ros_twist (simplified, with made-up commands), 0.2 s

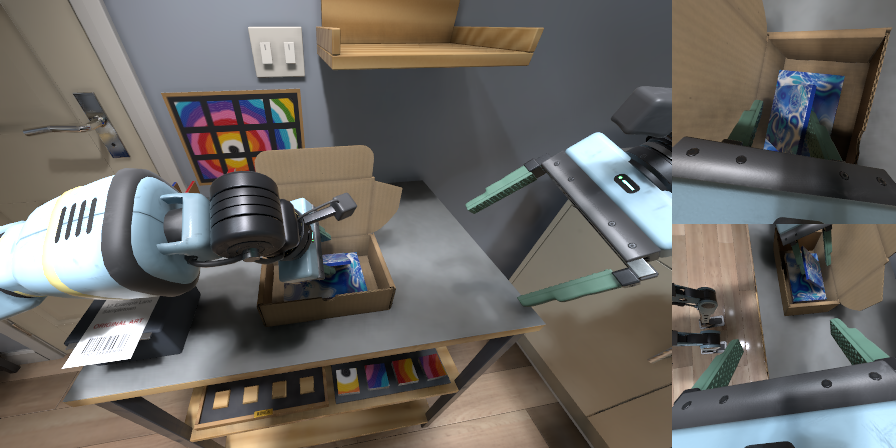R 401 -234 997, 24 59 -77, 95 2 31, 110. L 534 -41 877, 44 -42 -79, -87 1 -49, 52. Base. Camera 235 -13 1194, 76 -12 -64, -15 -99 0

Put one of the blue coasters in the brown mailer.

right_twist: {linear: {x: 0.000, y: 0.000, z: 0.000}, angular: {x: 0.00, y: 0.00, z: 0.00}}
right_gripper: {position: 0.110}
left_twist: {linear: {x: -0.010, y: 0.017, z: -0.028}, angular: {x: 0.50, y: 0.23, z: 0.25}}
left_gripper: {position: 0.057}
cmd_vel: {linear: {x: 0.000, y: 0.000}, angular: {z: 0.00}}
